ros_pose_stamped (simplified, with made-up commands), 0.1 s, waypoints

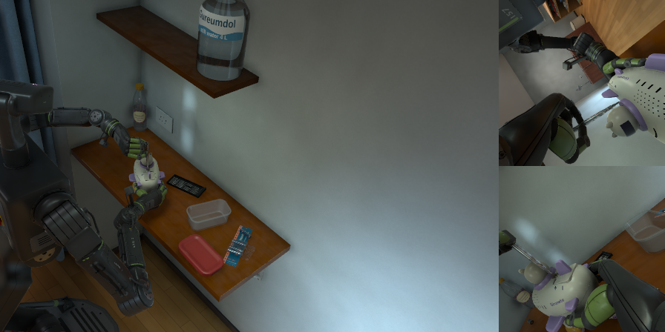R 463 20 81, 44 88 -20, 89 -45 -1, 73, tips 15 3 125, 21 93 125, 4 90 125, -12 85 121, -28 104 102. L 473 25 237, 75 -64 -16, 66 75 6, 0, tips 19 -38 106, 19 -55 107, 7 -46 61, -10 -44 54, -22 -43 49. Base. Camera -292 -1062 1271, 61 49 -62, 71 -70 14
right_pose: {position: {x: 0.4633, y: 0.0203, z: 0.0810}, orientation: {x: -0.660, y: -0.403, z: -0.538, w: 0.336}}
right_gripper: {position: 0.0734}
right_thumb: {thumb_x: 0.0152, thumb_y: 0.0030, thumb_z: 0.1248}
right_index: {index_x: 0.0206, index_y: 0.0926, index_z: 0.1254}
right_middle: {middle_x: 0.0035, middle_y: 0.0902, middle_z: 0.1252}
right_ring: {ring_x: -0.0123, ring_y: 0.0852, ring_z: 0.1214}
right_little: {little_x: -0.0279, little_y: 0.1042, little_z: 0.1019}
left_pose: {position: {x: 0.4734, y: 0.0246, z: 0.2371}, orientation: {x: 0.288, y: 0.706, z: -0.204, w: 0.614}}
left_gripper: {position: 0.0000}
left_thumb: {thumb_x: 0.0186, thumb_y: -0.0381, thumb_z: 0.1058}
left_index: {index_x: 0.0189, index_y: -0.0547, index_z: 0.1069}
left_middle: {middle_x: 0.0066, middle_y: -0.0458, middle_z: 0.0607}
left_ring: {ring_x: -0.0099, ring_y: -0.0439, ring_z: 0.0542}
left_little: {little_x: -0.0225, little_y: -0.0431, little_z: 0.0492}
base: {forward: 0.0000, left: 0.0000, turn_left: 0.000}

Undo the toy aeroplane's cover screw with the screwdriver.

right_pose: {position: {x: 0.4630, y: 0.0193, z: 0.0810}, orientation: {x: -0.660, y: -0.404, z: -0.538, w: 0.336}}
right_gripper: {position: 0.0591}
right_thumb: {thumb_x: 0.0186, thumb_y: 0.0570, thumb_z: 0.1119}
right_index: {index_x: 0.0198, index_y: 0.0556, index_z: 0.1213}
right_middle: {middle_x: 0.0047, middle_y: 0.0708, middle_z: 0.1220}
right_ring: {ring_x: -0.0123, ring_y: 0.0850, ring_z: 0.1214}
right_little: {little_x: -0.0281, little_y: 0.1048, little_z: 0.1013}
left_pose: {position: {x: 0.4732, y: 0.0237, z: 0.2354}, orientation: {x: 0.294, y: 0.702, z: -0.212, w: 0.613}}
left_gripper: {position: 0.0005}
left_thumb: {thumb_x: 0.0197, thumb_y: -0.0479, thumb_z: 0.1025}
left_index: {index_x: 0.0228, index_y: -0.0391, index_z: 0.0939}
left_middle: {middle_x: 0.0066, middle_y: -0.0459, middle_z: 0.0605}
left_ring: {ring_x: -0.0099, ring_y: -0.0441, ring_z: 0.0535}
left_little: {little_x: -0.0224, little_y: -0.0425, little_z: 0.0494}
base: {forward: 0.0000, left: -0.0002, turn_left: 0.000}
